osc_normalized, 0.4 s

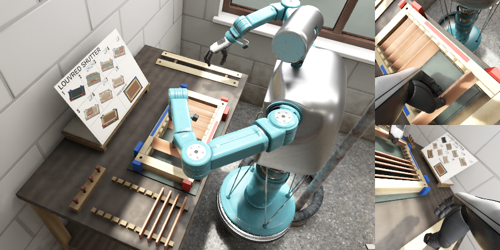R 442 -240 122, 0 0 -100, 86 50 0, 49, tips 15 14 124, 21 79 126, 4 79 125. L 443 274 69, -1 67 -74, 0 74 67, 2, tips 16 -38 124, 22 -55 125, 5 -56 125. Base. Camera 192 948 1040, 19 -62 -76, -93 -36 7

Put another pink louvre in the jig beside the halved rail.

[0.000, 0.000, 0.000, 0.000, 0.000, 0.000, -0.04, 0.000, 0.000, 0.000, 0.000, 0.000, 0.000, 0.000, 0.000, 0.000, 0.003, 0.131, -0.128, 0.000, 0.000, 0.000, 1.00, 0.000, 0.000, 0.000, 0.000, 0.000, 0.000, 0.000, 0.000, 0.000, 0.000, 0.000, 0.000]
